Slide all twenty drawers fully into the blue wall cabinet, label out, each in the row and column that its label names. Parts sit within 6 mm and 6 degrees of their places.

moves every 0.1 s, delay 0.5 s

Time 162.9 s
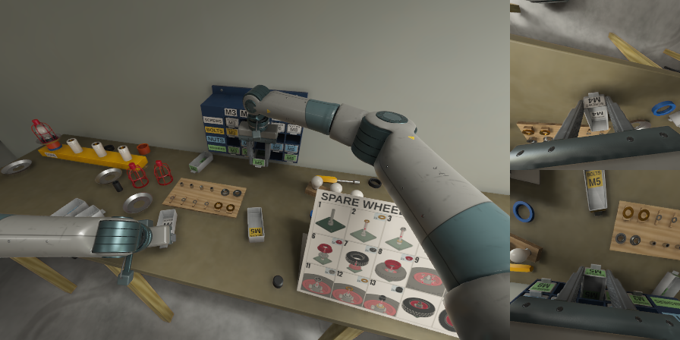C540 R504627407503599514402500521051e570560344 L426654340493587549401500485051e352570287 E495540

R498498486
R496497482
R494496482
R489495487
R486496495
R488497505501500500500
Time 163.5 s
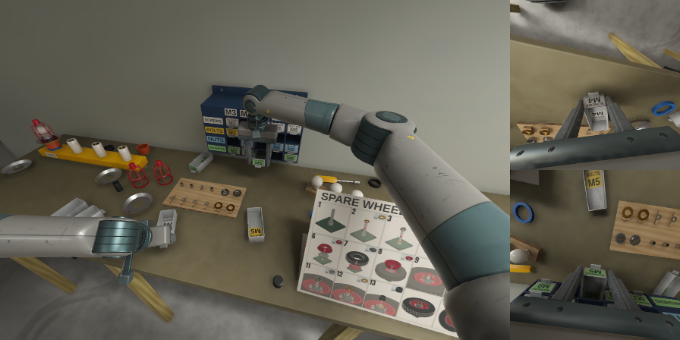C540 R504627406503599514402500522060e570560344 L426654340493587549401500485051e352570287 E495540

R495498513503500499500 L501499499
R501499518508500499500 L501494499e502494503
R504500519512500498500 L503487500
R506500520516500497500 L507473503
R507500521518500496500 L512460507
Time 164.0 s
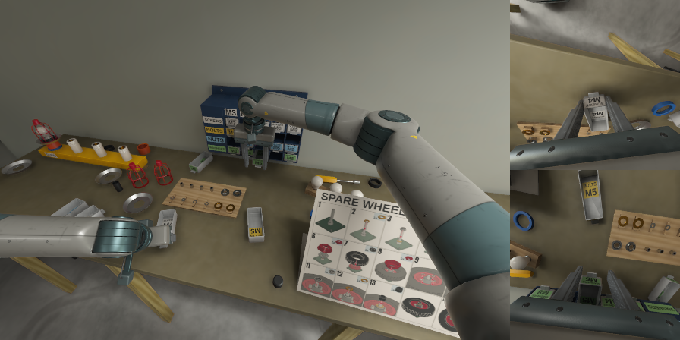C540 R501625401503599514402500522060e570559344 L426654340493587549401500485051e352570287 E495540

R507500523520500495500 L521450513e514472522
R507501523520500496500 L530446519e522467532
R505500520516499497500 L539446524501503501500
R505500514510500498508 L544449528502505501500
R502499503 L546451531503509501500
